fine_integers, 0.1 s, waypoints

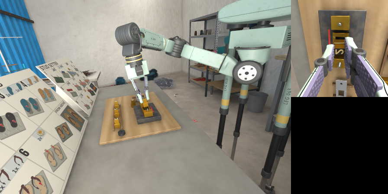R 683 -194 102, -12 5 -99, 91 -39 -13, 17. Base. Camera 973 283 324, -49 -79 -37, -82 56 -9
68302,-19411,10181,-25262,-16754,1116,1664,0,0,0

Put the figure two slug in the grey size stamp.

68249,-19422,9701,-25439,-16618,1023,1127,-10,2,0
